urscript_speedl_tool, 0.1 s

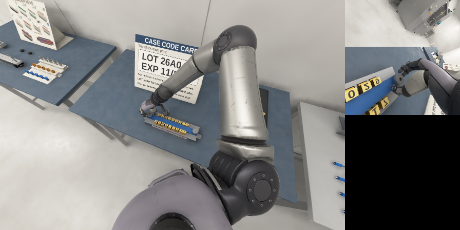R -123 585 333, 0 100 1, -100 0 -3, 33, tips 13 16 104, 20 62 105, 5 62 105, -9 34 56. Base. Head -24 61. Camera 644, 0 87 49, 100 0 0

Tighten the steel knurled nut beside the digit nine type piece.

speedl(in_tool([-0.003, -0.005, 0.000, 0.02, 0.01, -1.62]), a=5)
rq_move(151)
set_thumb([0.000, 0.000, 0.000])
set_index([0.000, 0.000, 0.000])
set_middle([0.000, 0.000, 0.000])
set_ring([0.000, 0.000, 0.000])
set_base([0.000, 0.000, 0.00])
set_head([0.00, 0.00])
